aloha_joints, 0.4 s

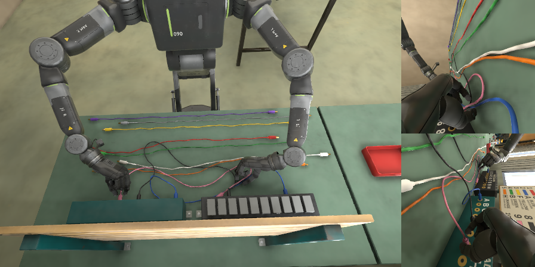R joints 89 47 -122 70 3 23 24, 631 -277 61, 72 1 -69, -1 100 1, 9, tips 15 30 124, 15 64 125, 6 43 74, -10 41 66, -21 39 60. L joints 80 29 -122 42 -1 64 8, 594 179 17, 54 -47 -70, 64 77 -2, 8, tips 15 -30 124, 16 -63 125, 6 -44 74, -10 -40 66, -22 -39 60. Torso joints 327. Base. Camera 832 32 809, -50 -1 -87, 4 100 -3
[1.388, 0.507, -2.131, 0.732, -0.015, 1.115, 0.141, 0.08, 0.015, -0.030, 0.124, 0.016, -0.063, 0.125, 0.006, -0.044, 0.074, -0.010, -0.040, 0.066, -0.022, -0.039, 0.060, 1.546, 0.824, -2.133, 1.217, 0.047, 0.395, 0.422, 0.10, 0.015, 0.030, 0.124, 0.015, 0.064, 0.125, 0.006, 0.043, 0.074, -0.010, 0.041, 0.066, -0.021, 0.039, 0.060, 0.327, 0.000, 0.000, 0.000]

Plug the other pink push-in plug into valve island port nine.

[1.389, 0.508, -2.131, 0.734, -0.015, 1.113, 0.142, 0.01, 0.015, -0.036, 0.124, 0.016, -0.058, 0.125, 0.006, -0.044, 0.073, -0.010, -0.040, 0.066, -0.021, -0.039, 0.059, 1.546, 0.824, -2.133, 1.218, 0.047, 0.395, 0.421, 0.10, 0.015, 0.029, 0.124, 0.015, 0.064, 0.125, 0.006, 0.043, 0.074, -0.010, 0.041, 0.066, -0.021, 0.039, 0.060, 0.327, 0.000, 0.000, 0.000]
